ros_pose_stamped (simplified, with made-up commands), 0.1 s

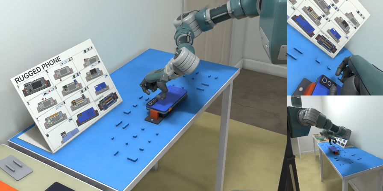R 480 -23 71, 10 -12 -99, 85 -50 14, 14, tips 17 27 107, 18 68 108, 6 43 74, -10 40 64, -21 39 59. Base. Camera 414 1215 799, 7 -86 -50, -100 -6 -3
pose: {position: {x: 0.4796, y: -0.0228, z: 0.0714}, orientation: {x: 0.866, y: 0.494, z: 0.012, w: 0.075}}
gripper: {position: 0.0141}
thumb: {thumb_x: 0.0169, thumb_y: 0.0265, thumb_z: 0.1067}
index: {index_x: 0.0177, index_y: 0.0677, index_z: 0.1076}
middle: {middle_x: 0.0062, middle_y: 0.0435, middle_z: 0.0736}
ring: {ring_x: -0.0102, ring_y: 0.0402, ring_z: 0.0642}
little: {little_x: -0.0215, little_y: 0.0391, little_z: 0.0593}
base: {forward: 0.0000, left: 0.0000, turn_left: 0.000}

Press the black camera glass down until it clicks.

pose: {position: {x: 0.4778, y: -0.0216, z: 0.0765}, orientation: {x: 0.864, y: 0.492, z: 0.054, w: 0.096}}
gripper: {position: 0.0143}
thumb: {thumb_x: 0.0173, thumb_y: 0.0263, thumb_z: 0.1067}
index: {index_x: 0.0177, index_y: 0.0674, index_z: 0.1080}
middle: {middle_x: 0.0062, middle_y: 0.0436, middle_z: 0.0743}
ring: {ring_x: -0.0102, ring_y: 0.0402, ring_z: 0.0660}
little: {little_x: -0.0211, little_y: 0.0391, little_z: 0.0596}
base: {forward: -0.0001, left: 0.0002, turn_left: 0.000}
